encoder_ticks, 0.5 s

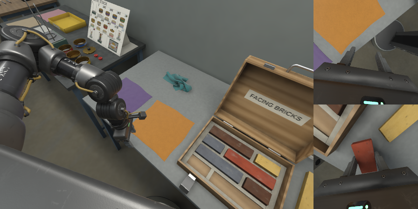R joints 70 85 -117 131 -52 -30 94, 220 -460 55, 0 0 -100, 53 -85 0, 50. L joints 88 40 -116 133 -59 -21 100, 361 210 119, 3 -19 -98, -97 -25 1, 60. Torso joints 859. Base. Head 17 52. Camera 122 22 708, 59 18 -78, 30 -96 0
2845,3017,712,3538,1462,1704,3113,50,3048,2505,727,3562,1379,1808,3189,60,859,0,0,2048,2244,2634

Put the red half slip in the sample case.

2966,2846,750,3602,1269,1760,3293,40,3049,2507,728,3565,1379,1808,3190,60,858,0,0,2048,2243,2634
